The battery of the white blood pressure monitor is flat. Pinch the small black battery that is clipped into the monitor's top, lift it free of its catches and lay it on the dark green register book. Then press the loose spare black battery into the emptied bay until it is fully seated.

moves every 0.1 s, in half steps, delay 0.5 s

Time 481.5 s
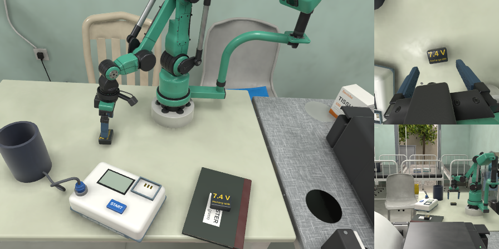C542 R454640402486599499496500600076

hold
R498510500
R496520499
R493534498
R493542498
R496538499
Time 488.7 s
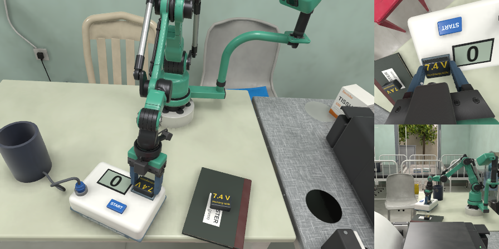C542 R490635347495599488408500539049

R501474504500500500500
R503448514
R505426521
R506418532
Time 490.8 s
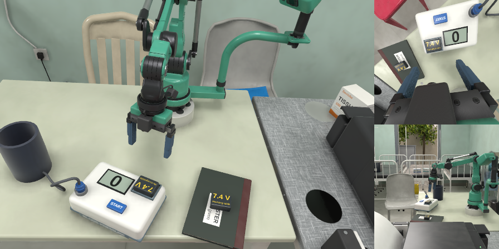C542 R491612356495599488408500539076

done
